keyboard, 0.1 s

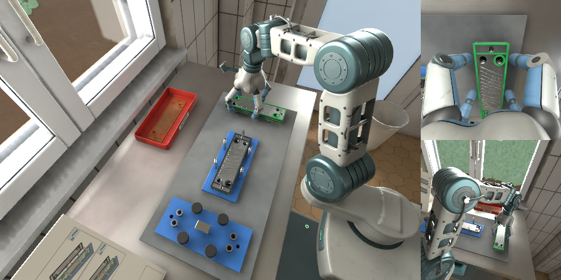R 125 610 604, 0 100 0, 93 0 37, 104, tips 0 -62 158, 61 0 157, 0 62 157, -61 0 157. Base. Camera 1570, -1 81 59, 100 2 0

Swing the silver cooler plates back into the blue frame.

> f4 s1
